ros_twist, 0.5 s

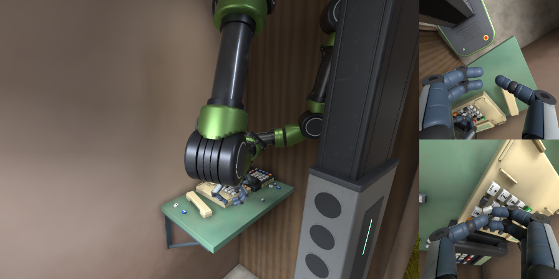R 370 -48 859, 23 -3 -97, 67 73 13, 2, tips 0 -10 129, 12 13 131, -12 5 129. L 198 148 928, 0 0 -100, 51 86 0, 18, tips 0 18 130, 12 -17 131, -12 -17 131. Base. Camera -318 615 1392, 77 -56 -30, -59 -81 0

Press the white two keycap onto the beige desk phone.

right_twist: {linear: {x: 0.074, y: 0.019, z: -0.009}, angular: {x: 0.00, y: 0.13, z: -1.44}}
right_gripper: {position: 0.000}
right_thumb: {thumb_x: 0.000, thumb_y: 0.000, thumb_z: 0.000}
right_index: {index_x: 0.000, index_y: 0.000, index_z: 0.000}
right_middle: {middle_x: 0.000, middle_y: 0.000, middle_z: 0.000}
left_twist: {linear: {x: 0.001, y: 0.000, z: 0.000}, angular: {x: 0.00, y: 0.00, z: 0.00}}
left_gripper: {position: 0.019}
left_thumb: {thumb_x: 0.000, thumb_y: 0.000, thumb_z: 0.000}
left_index: {index_x: 0.000, index_y: 0.000, index_z: 0.000}
left_middle: {middle_x: 0.000, middle_y: 0.000, middle_z: 0.000}
cmd_vel: {linear: {x: 0.000, y: 0.000}, angular: {z: 0.000}}
